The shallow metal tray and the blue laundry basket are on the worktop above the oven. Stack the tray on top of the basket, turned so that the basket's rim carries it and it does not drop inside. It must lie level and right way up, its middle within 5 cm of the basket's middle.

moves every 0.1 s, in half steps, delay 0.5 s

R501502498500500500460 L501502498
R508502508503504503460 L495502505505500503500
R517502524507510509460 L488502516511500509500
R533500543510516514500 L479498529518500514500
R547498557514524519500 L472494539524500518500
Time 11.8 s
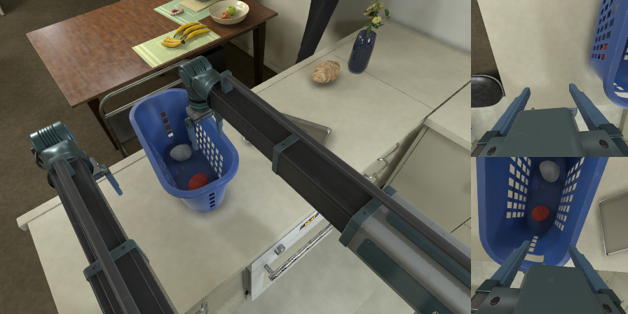C552 R472673397500600500579500562080e488611378 L405673345500600500579500562080e421611325

R557494563515528523460 L466488543527500523500
R563492563517528522471 L468482542529500523500
R570490563516530520500 L470478540529500523500
R575488560514530519500 L469472538529500523500
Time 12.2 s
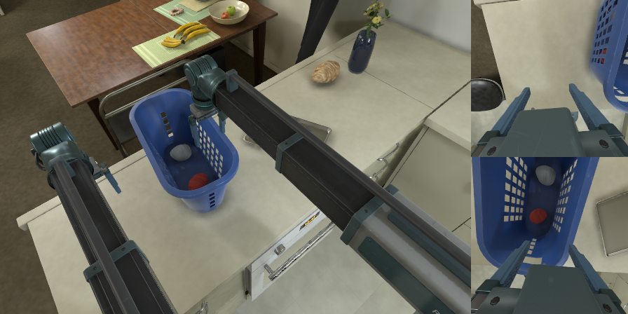C552 R474673401496600503582501558073e491611378 L403673348496600505579500562080e421611325

R582486556514532519500 L471468537529500523500
R589484552516532518500 L474462532529500523500
R597484548513532517500 L475458530529500523500
R602484544513532515500 L478452527529500523500
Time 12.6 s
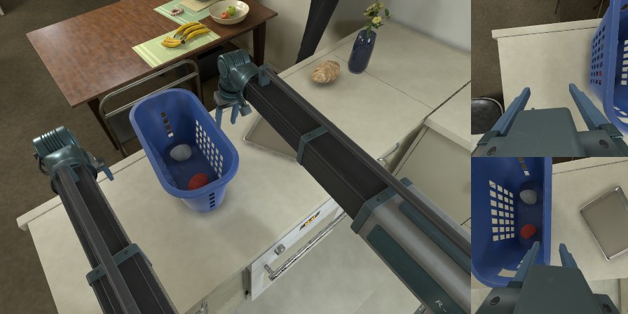C552 R487671415483597516591509540040e509611382 L396670357481595525579500562080e424611322

R604484537511532516500 L482448524529500523500
R608484530510532514500 L485444521529500523500
R611486525510532514500 L488440516529500523500
R611488519508532512500 L491436511529500523500
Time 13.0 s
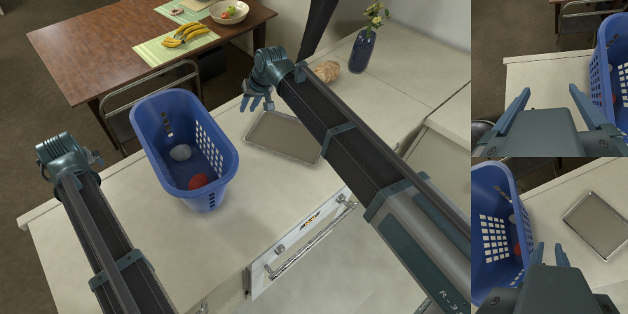C552 R505668427475592531596520520022e528611384 L390663365466583544579500562080e427611318

R611490512507532510500 L497434503529500523500
R614490505505532511500 L501432498529500523500
R613492497505530511500 L508428492529500523500
R616494490503530510500 L514426484529500523500
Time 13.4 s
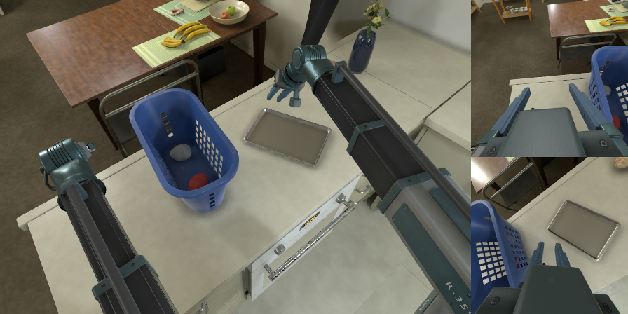C552 R528664435474586544595530499022e549611383 L386651371453565560579500562080e430611313

R604496487502528508500 L521432471527500522500
R589500483500524506500 L529442463522500519500
R570502484499518504500 L530460460516500512500
R553502487501514502500 L526480466508500506500
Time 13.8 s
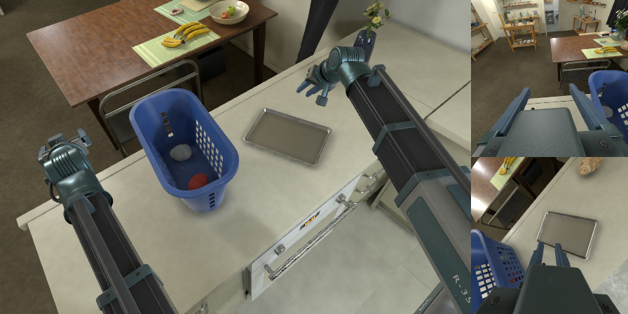C552 R552662437478582553589539478022e567611379 L385637371444542572579500561080e435611307

R533502491501508502500 L516492477503500503500
hold
hold
hold
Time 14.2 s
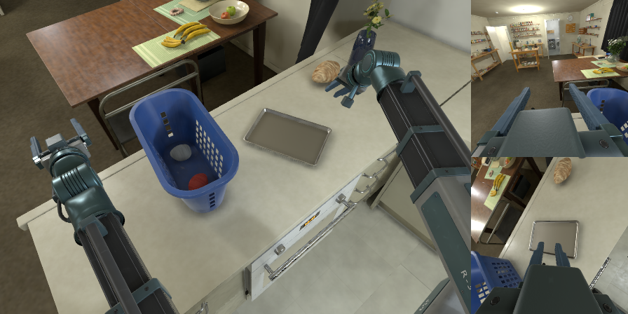C552 R573661434483580558581544462022e583611374 L390623365440520577579500561080e442611298

hold
hold
L501504496
hold
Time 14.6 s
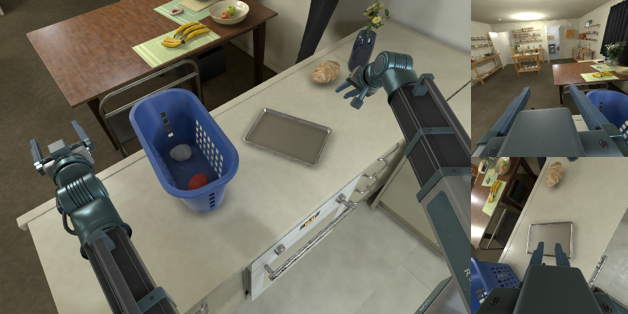C552 R579660433485580558579545458022e588611371 L393621362439517578579500561080e447611293

hold
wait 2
R502508499 L501506498
R502514499e500512500 L501514498e500512500
R499524498e498522499 L500524500e500522500
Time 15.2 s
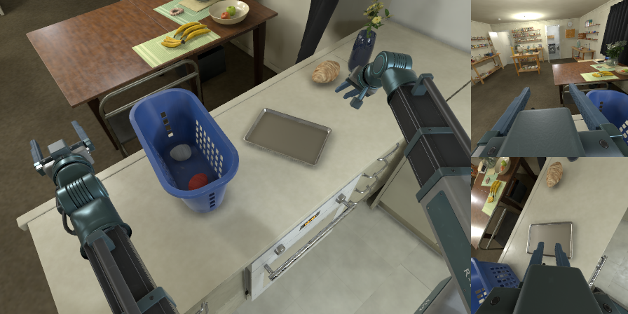C552 R578660433485580558579545458022e588611371 L393622361440518578579500561080e447611293

R499532498e498530499 L500532500e498530501
R499540498e498538501 L499540498e500538500
R502546499e499542502 L501546498e499542498
R501552498e499544504 L501552498e500544500
R499560498e498544507 L499560498e498544501
R499560498e496544509 L499560498e498544501
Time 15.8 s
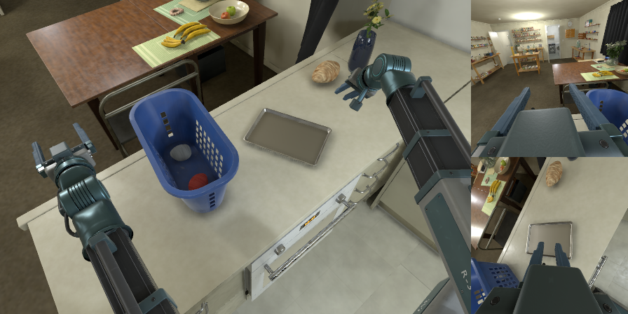C552 R579662433485580558579545458022e588613371 L393623361440518578579500561080e447613293

R500556500e499544502 L499554498e498544501
R501554498e499544502 L502552499e500544500
R501554498e498544501 L502550499e500544500
R499554498e498544501 L499550498e500544500
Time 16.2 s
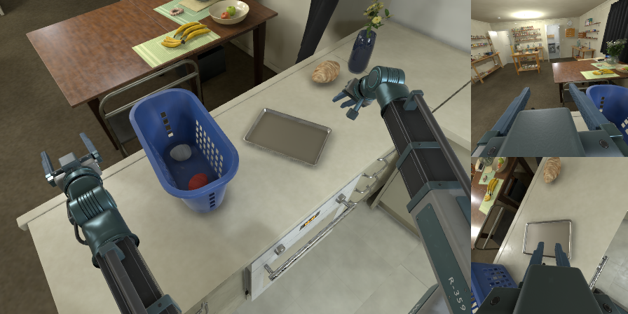C552 R579672433485580558579545458022e588622371 L393633361440518578579500561080e447622293

R500556500e499544502 L499554498e498544501
R499556498e499544502 L499554498e498544501
R501556498e499544502 L502554499e500544500
R501556498e499544502 L501552498e500544500
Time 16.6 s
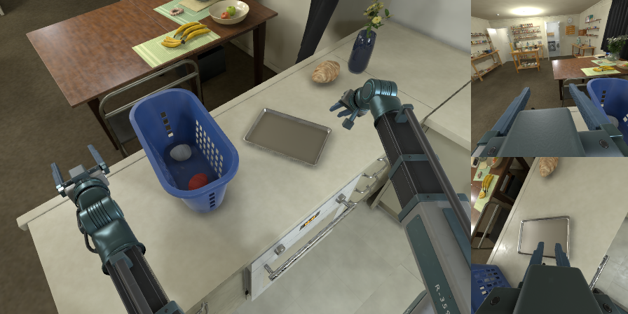C552 R579681433485581557579544458022e588632372 L393643361440519577579500561080e447632293

R502552499e500544500 L499550498e500544500
R500552500e498544501 L499550498e498544501
R499554498e498544501 L499550498e500544500
R499558498e499544502 L501554498e500544500
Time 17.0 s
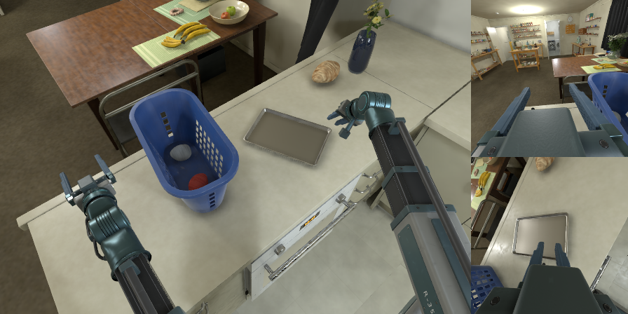C552 R578693433485581557579544457022e588642372 L393654361440519577579500561080e446642293

R499556498e499544502 L502554499e500544500
R500554500e498544501 L500552500e500544500
R502556499e498544501 L499552498e498544501
R501554498e500544500 L499550498e499544498
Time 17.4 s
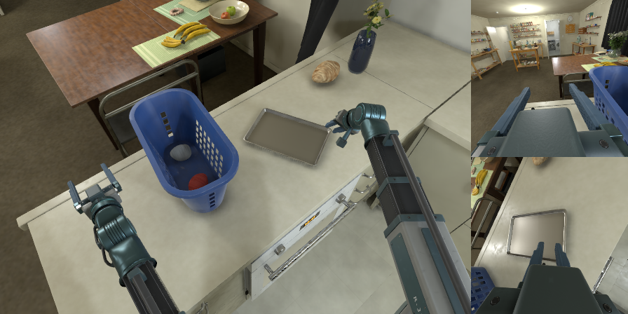C552 R579702433485581557579544458022e588652372 L393664361440519577579500561080e446652293

R501554498e498544501 L501552498e500544500
R499554498e498544501 L501552498e500544500
R500554500e499544502 L500552500e500544500
R500554500e498544501 L500550500e498544501
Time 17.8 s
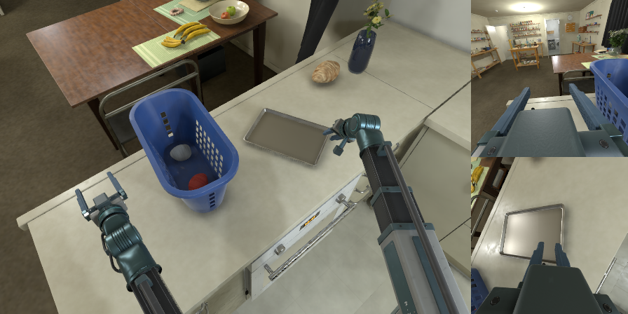C552 R578712433485581557579544457022e588662372 L393674361440519577579500561080e447662293

R500554500e498544501 L499550498e500544500
R501550498e499544498 L501548498e499544498
R501542498e500544494 L499542498e499544498
R501534498e500534494 L500532500e500534500
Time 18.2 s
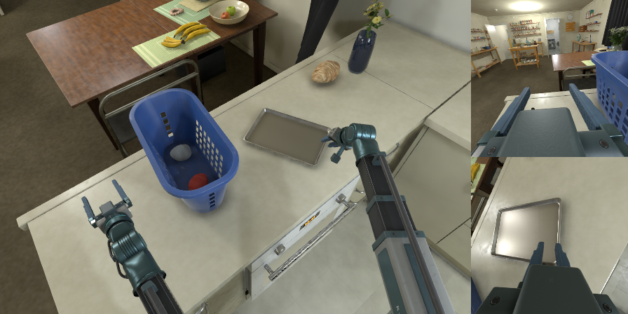C552 R579722433485581557579544458022e588672372 L393684361440519577579500561080e447672293

R500522500e499522498 L499522498e500522500
R500512500e498510501 L501512498e500510500
hold
hold
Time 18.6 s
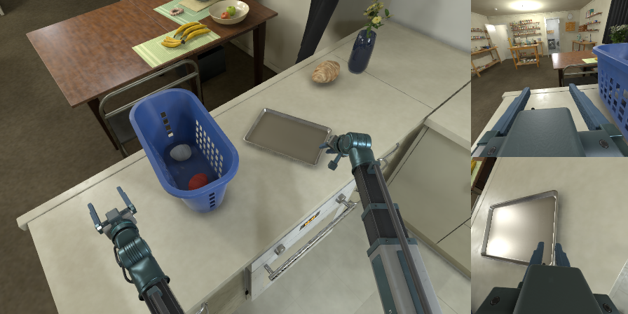C552 R579732433485581557579544458022e588682372 L393694361440519578579500561080e447682293

L500502500
hold
hold
R494516500490498494500
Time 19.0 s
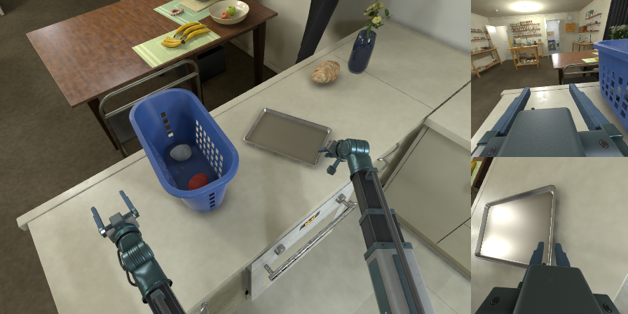C552 R579737433485580558579545458022e588688371 L393698361440517578579500561080e447688293

R490528501481494491500
R490526503481494491500
R498520499486496494500
R501512498493498496500
hold
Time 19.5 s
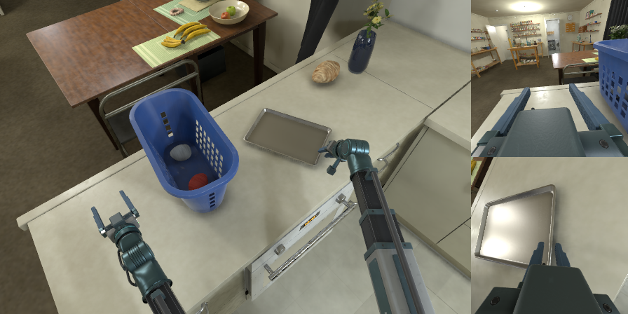C552 R579737433485580558579545458022e588688371 L393698361440517578579500561080e447688293

hold
R499502498
hold
hold
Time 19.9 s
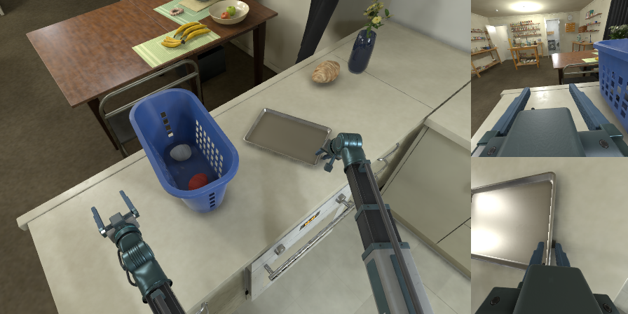C552 R577742433488588547583535456022e585688378 L393698361440517578579500561080e447688293

hold
hold
R499502498500500500478
hold
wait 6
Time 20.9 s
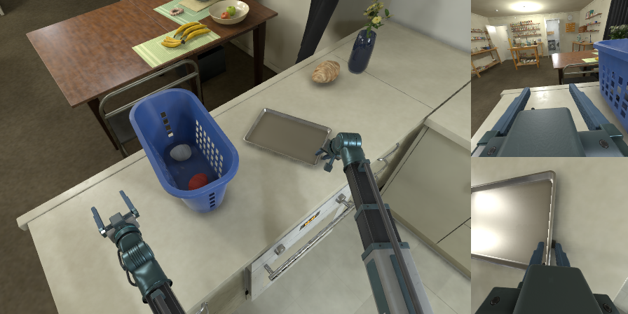C552 R577742433489588547583534456022e585688379 L393698361440517578579500561080e447688293

R504502493
R510502485500504500500
R519502470500510500500
R527502455500514500500
R535502440500518500500
R541502430498522501500
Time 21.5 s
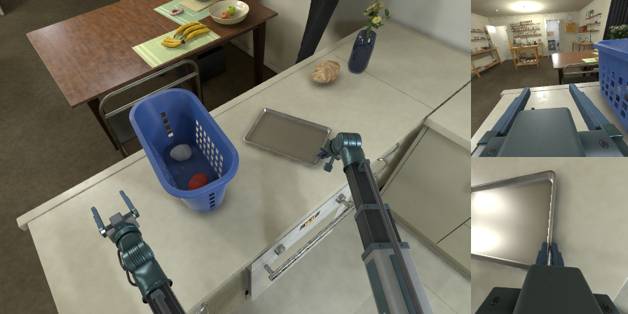C552 R577742433489588547583534456007e585688379 L393698361440517578579500561080e447688293

R545502425498524501500
R547502422500526500500
R548502420500526500500
R548502420500526500500
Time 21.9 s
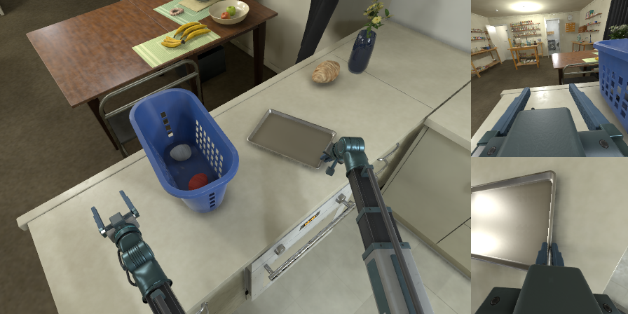C552 R580742428491588547580534451007e586688373 L393698361440517578579500561080e447688293

R543504425498522501500
R538504435498520501500
R532504450500518500500
R525502462500514500500
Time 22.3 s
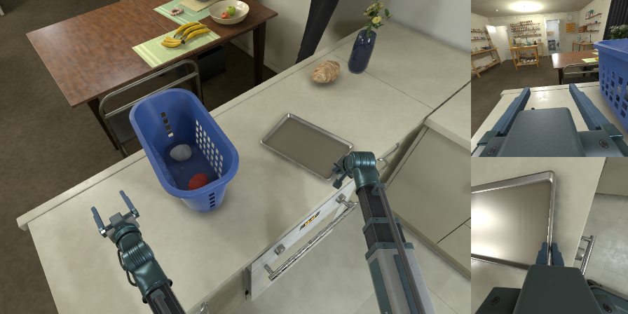C552 R590742412500588548571534438007e590688357 L393698361440517578579500561080e447688293

R514502477500508500500
R505502488
hold
hold
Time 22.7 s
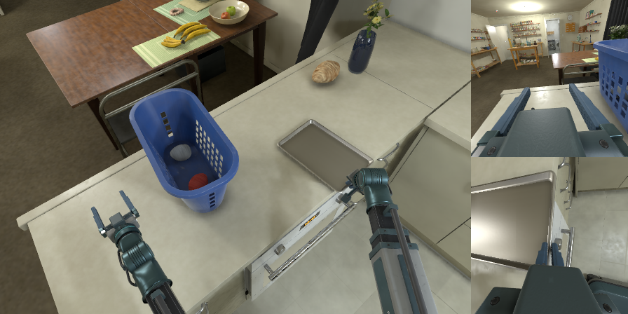C552 R599742397508588547559534427007e593688342 L393698361440517578579500561080e447688293

hold
R500502500500500500540
R500502500500500500540
R500504500500502500540
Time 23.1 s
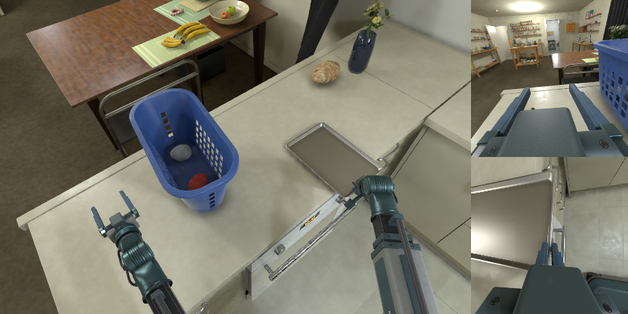C552 R602742391511588547555534423007e594688336 L393698361440517578579500561080e447688293

R500504500500502500540
R501502498500500500540
R501502498500500500530
hold
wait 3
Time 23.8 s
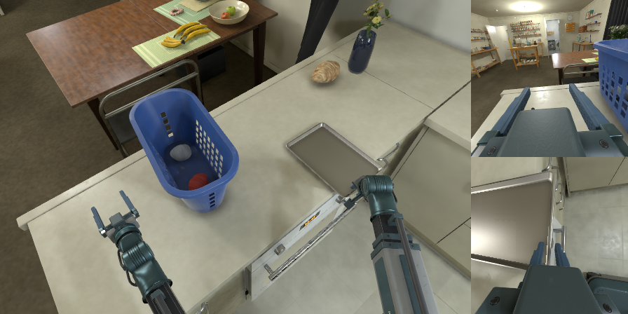C552 R602742391511588547554534423022e594688337 L393698361440517578579500561080e447688293

R500500500503500503500
R503494503508502508500
R508488506516504514500
R510480507521504521500
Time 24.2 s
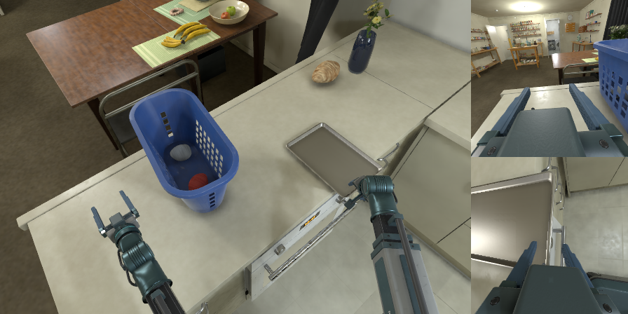C552 R602742391511588547554534423052e594688337 L393698361440517578579500561080e447688293

R512476507522502525500
R510474507520498528500
R510472507519496530500
R510470507517494531500
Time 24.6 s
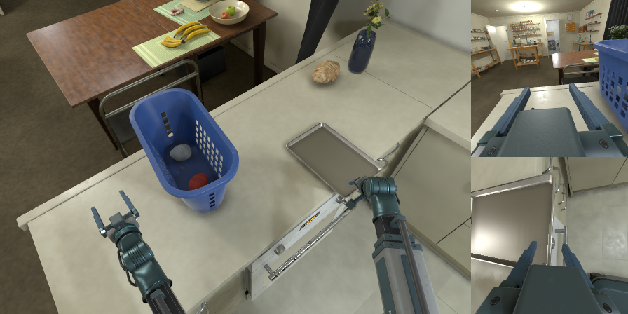C552 R603741392508586550552539424052e595688335 L393698361440517578579500561080e447688293

R510470507514490529500
R511468509514488529500
R510470507511488526500
R508478506508488521500
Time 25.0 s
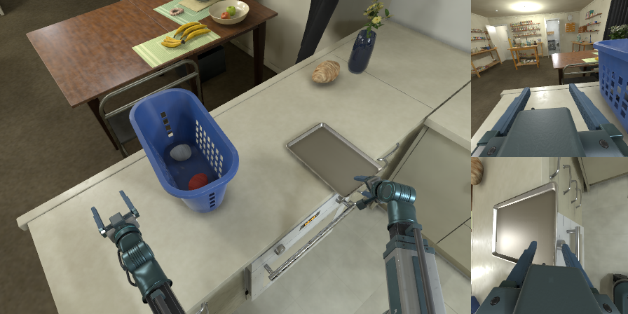C552 R605736394493577563542560432052e603688330 L393698361440517578579500561080e447688293

R505486503504492513500
R502496501502496506500
hold
hold
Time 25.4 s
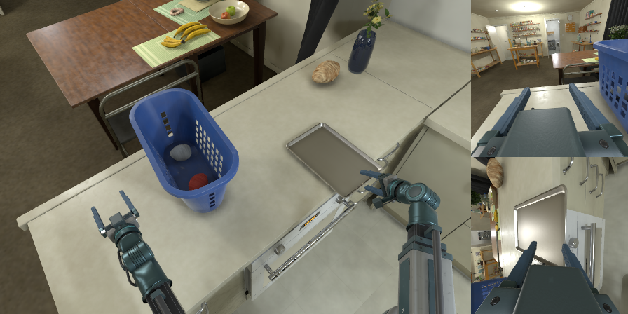C552 R608729395472566570532575442052e615688328 L393698361440517578579500561080e447688293

R499502498
R499506498 L499506498
R499518498e500516500 L499518498e500516500
R500536500e498532501 L500536500e500532500
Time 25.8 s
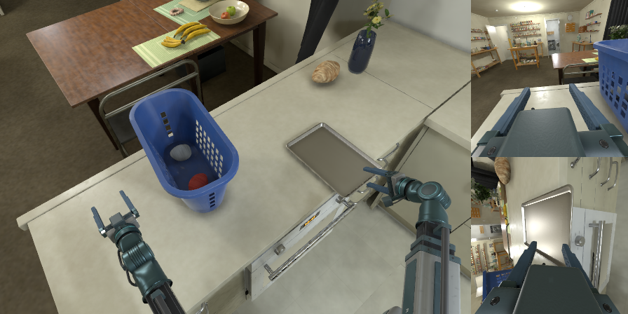C552 R609726396464562570529579445052e622688329 L393698361440517578579500561080e447688293

R500550500e499542502 L502552499e500542500
R500560500e497546505 L502560499e500546500
R499560498e497544505 L499558498e498544501
R499556498e499544502 L499556498e498544501
R499550498e500544500 L499550498e500544500
R500540500e501544496 L500538500e499544498
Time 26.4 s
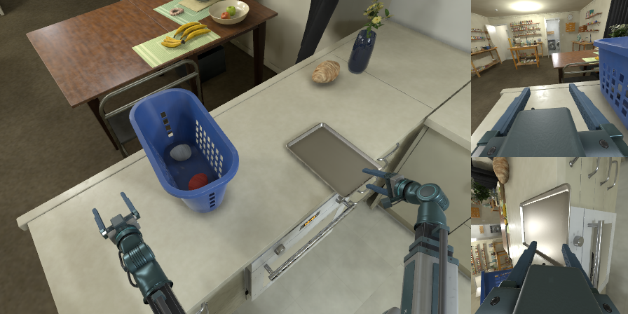C552 R609729396464562570529579445052e621691329 L393702361440518578579500561080e447691293

R500524500e501528496 L500522500e500528500
hold
hold
hold
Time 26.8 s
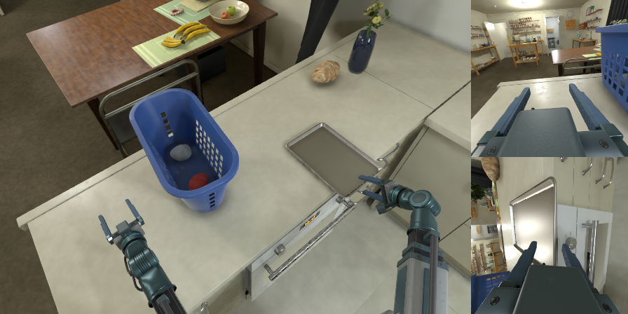C552 R608740396464563569529578444052e621701330 L393713361440519577579500561080e447701293

hold
R493502512
R487504527
R484504532
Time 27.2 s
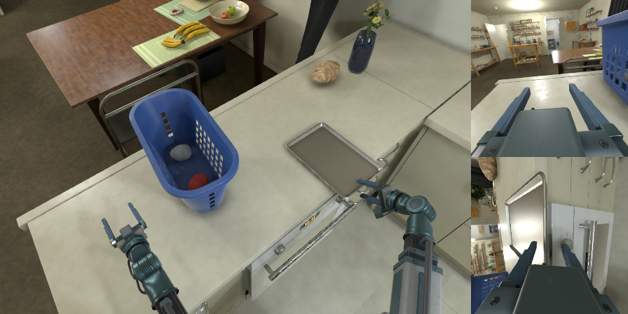C552 R608745396464562570529579445052e621707329 L393718361440517578579500561080e447707293

R486504531
R487504527
R489504520
R494502510
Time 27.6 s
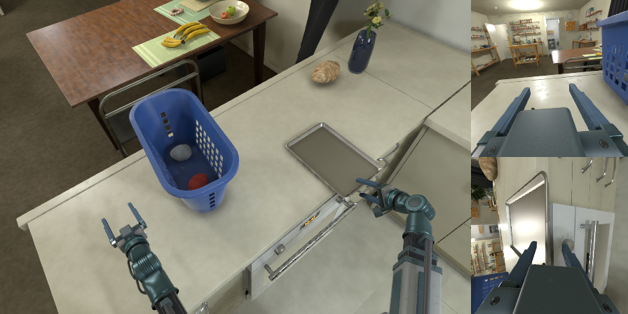C552 R608745397464562570528579445052e621707330 L393717361440517578579500561080e447707293

hold
hold
hold
R499504498500500500460
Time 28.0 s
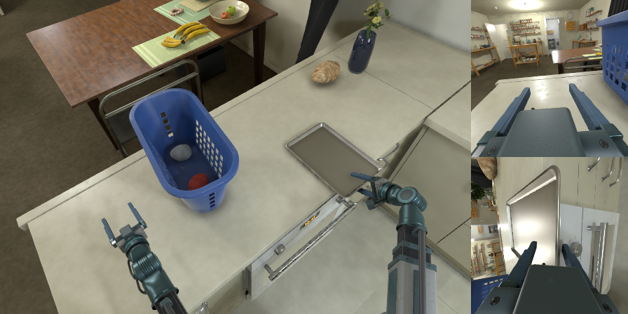C552 R604745404464562569529578445052e619707336 L393718361440518578579500561080e447707293

R499504498500500500460
R499502498500500500460
hold
R502502499500500500460
R500502500500500500464
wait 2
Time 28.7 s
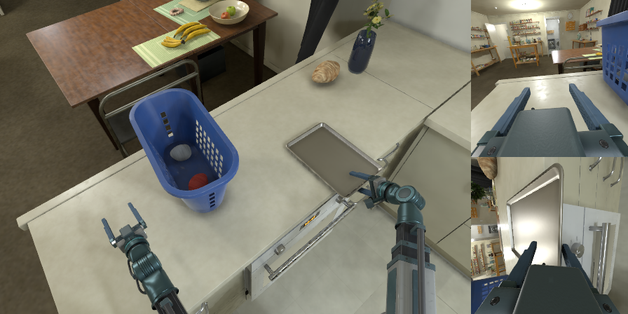C552 R604745405464562569529578445052e618707338 L393718361440518578579500561080e447707293

R502506499498500501500
R500496500503500503500
R501480502510500507500
R499464502518500512500
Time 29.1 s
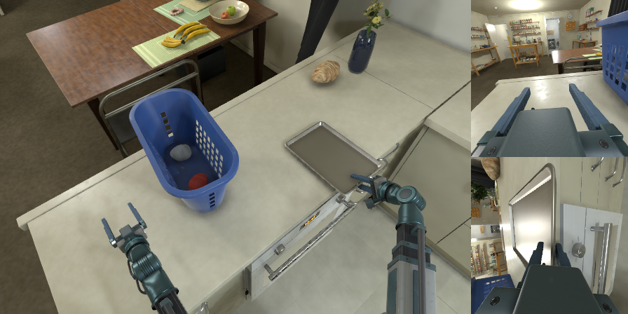C552 R604744405463560571528580447024e618707337 L393717361440517578579500561080e447707293

R499452502523500514500
R499448502523500516500
R501438502528500517500
R501428502532502516500
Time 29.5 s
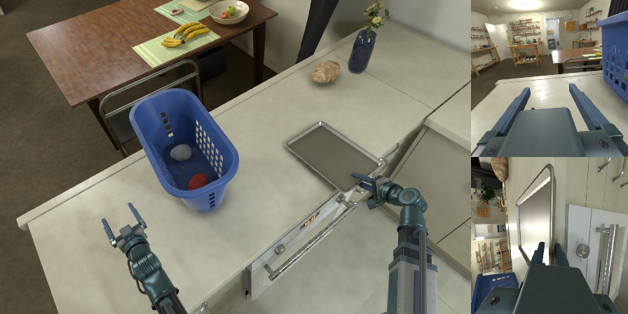C552 R604741405461554574526584452019e619707335 L393717361440517578579500561080e447707293

R500424500532502518500
R500418500535500519500
R500424500532500516500
R499442498525500514500
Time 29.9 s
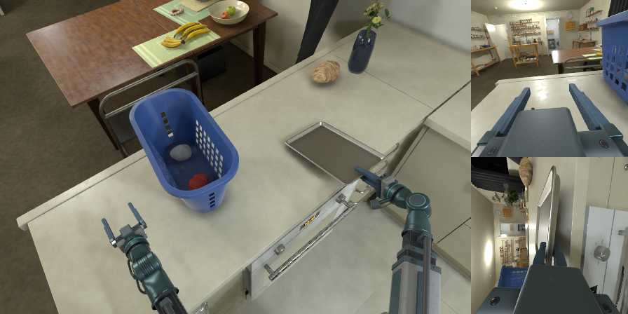C552 R603730406456538582518592466014e621707331 L393718361440518578579500561080e447707293

R499464498515500508500
R501482498510500506500
hold
R499494498
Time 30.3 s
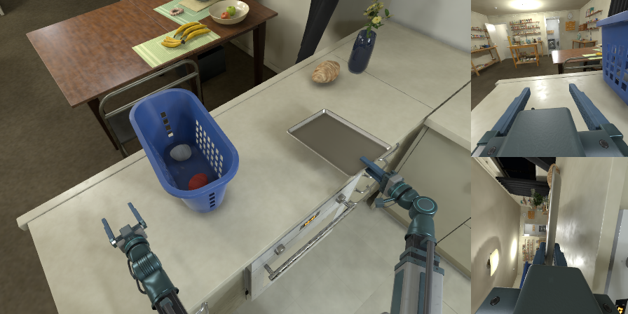C552 R603715407454514587506599488015e622707329 L393718361440517578579500561080e447707293

hold
R500492500 L499500498
R499482498e500488500 L499490498e500488500
R499466498e500472500 L499474498e500472500
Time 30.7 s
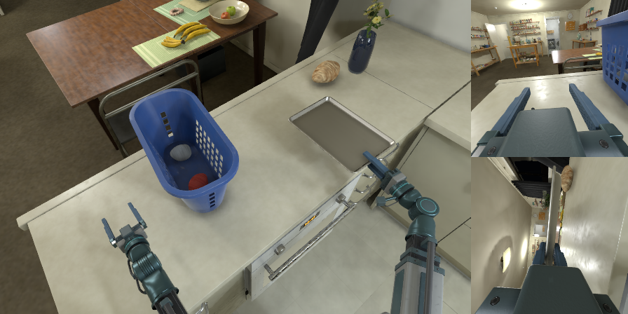C552 R603708407453501588500600499015e622707328 L393718361440518578579500561080e447707293

R499452498e500460500 L501460498e500460500
R500442500e500456500 L501450498e499456498
R499436498e500456500 L500444500e500456500
R501438498e499456498 L500446500e500456500
R501444498502500501500e500456500 L499452498e500456500
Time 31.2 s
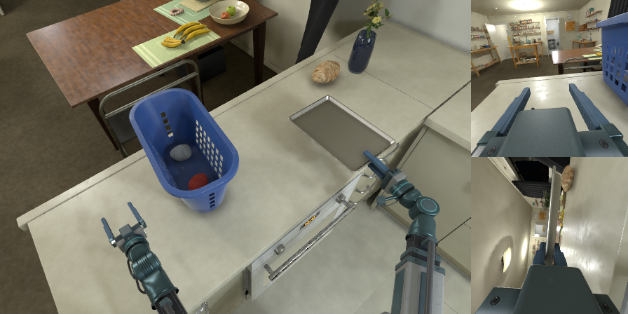C552 R603706407453501588500600499015e622706328 L393716361439517578579500561080e447706293

R499446498e500456500 L499454498e499456498
R499446498e498456501 L499454498e500456500
R499446498e500456500 L499454498e500456500
R502446499e500456500 L501454498e500456500
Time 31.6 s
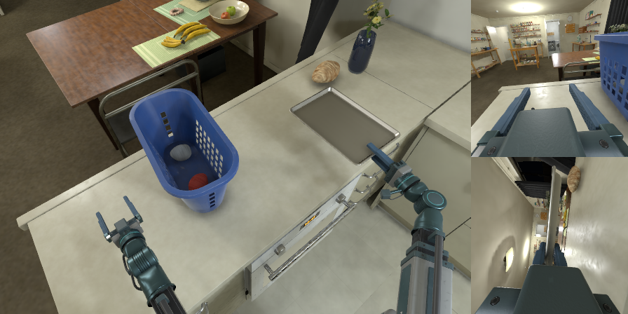C552 R603695407453500588499600500015e622697328 L393705361439516578579500561080e447697292

R499446498e500456500 L499452498e500456500
R499448498504500501500e500456500 L500456500e500456500
R499460498e500458500 L500468500e498458501
R500476500e500474500 L501482498e500474500
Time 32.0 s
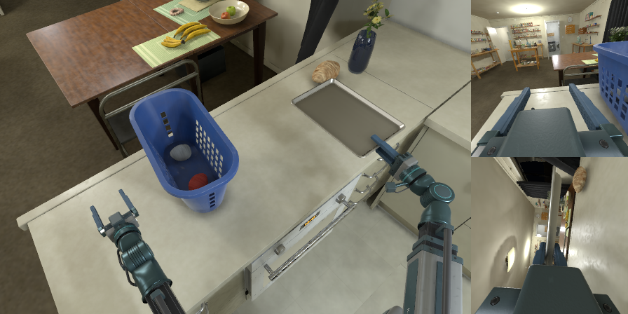C552 R603685407453500588499600500015e622687328 L393695361439516578579500561080e447687292

Re500490500 Le500490500
L499502498
hold
hold
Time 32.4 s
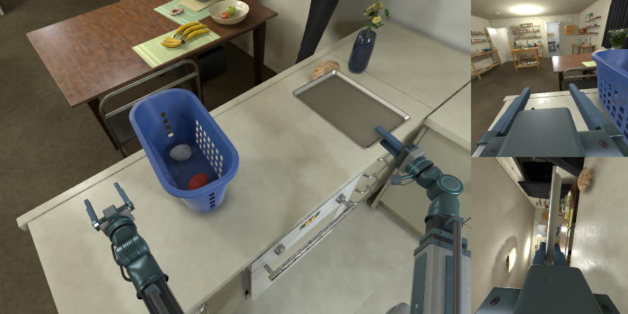C552 R603675407453500588500600500015e622677328 L393686361439517578579500561080e447677293

R486494508503494503500
R468492519505488503500
R447492534505480503500
R430494540505474503500
R417496546505470503500
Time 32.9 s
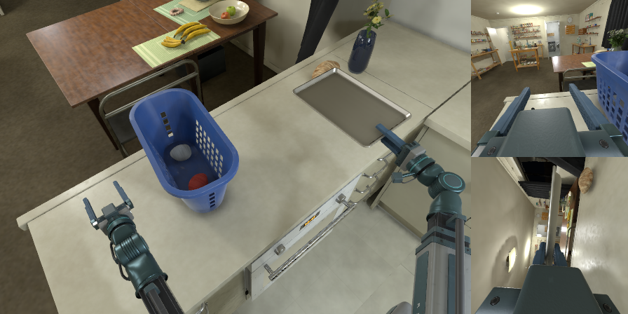C552 R603674407453500588500600500015e622674328 L393684361439517578579500561080e447674292

R407494547505468503500
R402494544505466503500
R401494540505466503500
R400494536503468503500
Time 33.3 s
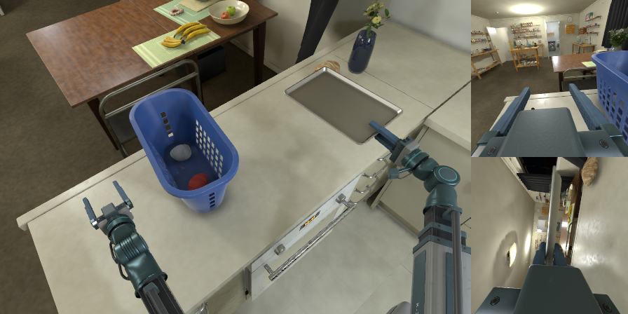C552 R597674411446500584500600500015e621674335 L393684361439517578579500561080e447674293

R399494533504468505500
R398494529504466505500
R399494524503466503500
R398494520503466503500
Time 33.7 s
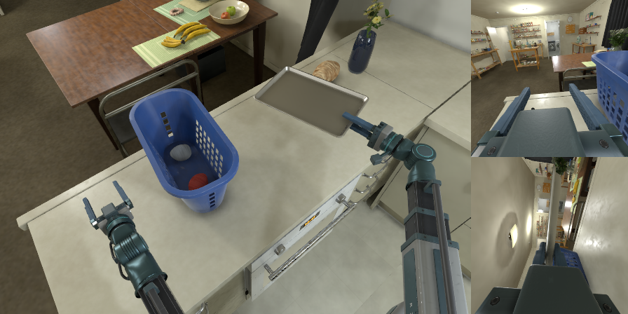C552 R577674421427500568501600500015e617674354 L393684361439517578579500561080e447674293

R397492517504468505500
R396492513504468505500
R394494509501466504500
R396494506501466504500
